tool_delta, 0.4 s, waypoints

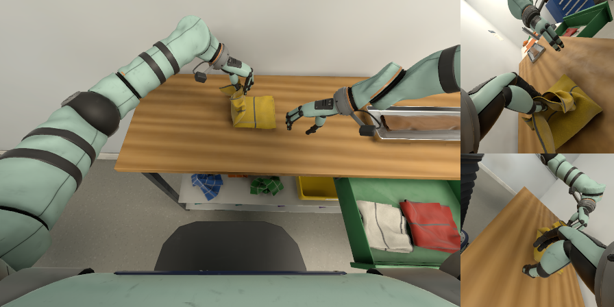R 198 422 304, -11 99 -1, -95 -10 30, 41, tips 12 13 104, 18 66 105, 3 66 105. L 42 407 437, 18 98 1, -98 18 -1, 0, tips 12 -30 106, 17 -42 105, 4 -43 106. Base. Head 0 55. Camera 1354, 0 88 47, 100 0 0

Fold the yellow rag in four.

R500500501499500500499t500500500i500500500m500499500 L500475517491500500500t503477491i500513495m500509495 B500501500 E500500
